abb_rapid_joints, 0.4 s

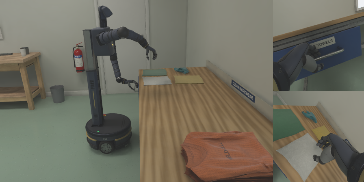R joints 111 49 -119 120 63 -48 60, 514 -142 1033, 0 0 -100, 91 40 0, 38, tips 15 20 124, 21 73 125, 4 73 126, -13 74 122, -28 75 109. L joints -2 28 -74 78 -100 -51 155, 330 55 663, 53 -45 -71, -81 -2 -59, 32, tips 15 -23 124, 21 -71 125, 4 -71 126, -13 -71 121, -28 -73 109. Torso joints 749. Base. Camera 479 -2319 1490, -5 94 -34, 100 4 -4
T_ROB_R: MoveAbsJ [110.5,48.8,-118.9,119.6,62.6,-48.1,59.9], vmax, fine, tool0;
T_ROB_R: g_MoveTo 37.8;
T_ROB_R: Set_thumb [15.2,20.5,124.1];
T_ROB_R: Set_index [21.1,73.1,125.3];
T_ROB_R: Set_middle [4.0,73.4,125.5];
T_ROB_R: Set_ring [-12.8,73.7,121.6];
T_ROB_R: Set_little [-27.7,75.3,109.4];
T_ROB_L: MoveAbsJ [-1.5,28.5,-73.8,77.6,-100.0,-51.3,154.6], vmax, fine, tool0;
T_ROB_L: g_MoveTo 32.2;
T_ROB_L: Set_thumb [15.2,-23.5,124.0];
T_ROB_L: Set_index [20.8,-70.7,125.2];
T_ROB_L: Set_middle [4.1,-70.7,125.7];
T_ROB_L: Set_ring [-12.6,-70.7,121.2];
T_ROB_L: Set_little [-27.7,-73.1,109.3];
Set_torso [748.9];
Set_base [0.0,0.0,0.0];

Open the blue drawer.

T_ROB_R: g_MoveTo 37.9;
T_ROB_R: Set_thumb [15.3,20.2,124.1];
T_ROB_R: Set_middle [4.0,73.5,125.5];
T_ROB_R: Set_ring [-12.7,73.8,121.5];
T_ROB_R: Set_little [-27.7,75.5,109.4];
T_ROB_L: MoveAbsJ [-1.5,28.4,-73.7,77.6,-99.9,-51.3,154.5], vmax, fine, tool0;
T_ROB_L: g_MoveTo 23.4;
T_ROB_L: Set_thumb [15.2,-27.0,124.0];
T_ROB_L: Set_index [20.8,-67.2,125.2];
T_ROB_L: Set_middle [4.1,-65.2,124.7];
T_ROB_L: Set_ring [-12.6,-67.2,121.2];
T_ROB_L: Set_little [-27.7,-68.6,109.3];
